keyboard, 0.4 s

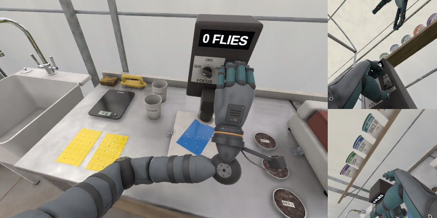R 315 -14 220, -84 2 54, 54 19 82, 96, tips 15 -12 123, 21 106 124, 4 106 125, -13 107 122, -28 104 102. L 186 190 319, 22 0 98, 0 100 0, 48, tips 15 -15 125, 21 -79 125, 4 -78 126, -13 -79 122, -27 -80 110. Camera 487, 0 68 74, 100 0 0

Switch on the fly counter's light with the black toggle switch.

L> d1 r26 w2
